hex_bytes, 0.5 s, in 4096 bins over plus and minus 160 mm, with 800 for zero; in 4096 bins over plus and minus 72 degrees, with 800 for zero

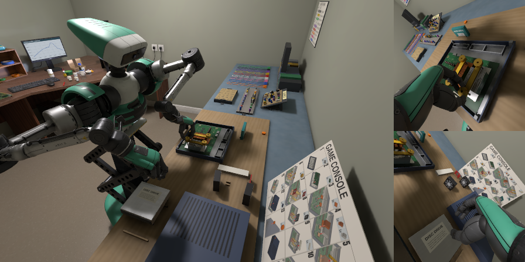R -154 481 458, 0 100 0, 100 0 8, 32, tips 15 23 125, 23 71 126, 6 70 126, -10 40 66, -22 39 60. L -56 563 792, -1 100 0, -80 -1 -61, 17, tips 13 -31 124, 24 -63 125, 6 -62 124, -10 -41 58, -22 -40 53. Base. Camera 644, -1 55 83, 100 1 0

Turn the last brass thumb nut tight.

800800800800800800AB78008008008008008008008008008008008008008008007FD7F9807804804C20FC58067F37F37F680E7F48008008008017F47F67FD7F77F3800800800
